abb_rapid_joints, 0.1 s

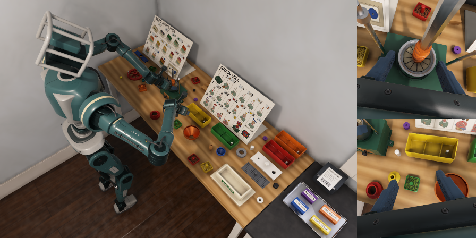R joints 66 76 -78 121 -116 51 28, 469 -274 182, 52 24 -82, 41 -91 -1, 72. L joints 88 3 -122 78 -138 58 104, 596 -15 105, 71 0 -71, -1 -100 0, 78. Torso joints 494. Base. Camera -151 -1021 1371, 38 47 -79, 78 -63 0
T_ROB_R: MoveAbsJ [65.5,75.6,-77.9,121.3,-116.4,51.0,27.8], vmax, fine, tool0;
T_ROB_R: g_MoveTo 71.6;
T_ROB_L: MoveAbsJ [88.1,2.7,-121.8,77.9,-138.3,57.5,103.7], vmax, fine, tool0;
T_ROB_L: g_MoveTo 77.7;
Set_torso [493.6];
Set_base [0.0,0.0,0.0];

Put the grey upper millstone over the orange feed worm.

T_ROB_R: MoveAbsJ [62.9,81.9,-79.1,115.3,-104.9,40.9,8.5], vmax, fine, tool0;
T_ROB_R: g_MoveTo 78.4;
T_ROB_L: MoveAbsJ [94.2,7.5,-121.4,89.1,-136.0,61.1,105.4], vmax, fine, tool0;
Set_torso [489.9];
